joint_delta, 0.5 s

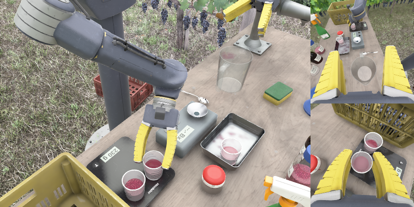R joints 102 38 -134 100 -158 103 106, 653 -441 960, 31 -69 -66, -91 -42 0, 55. L joints 83 43 -83 92 157 -64 132, 608 72 1140, -11 -89 -45, -99 11 2, 110. Camera 946 -769 1595, -47 55 -69, 77 64 -1

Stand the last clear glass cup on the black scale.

R500500500500500500500513
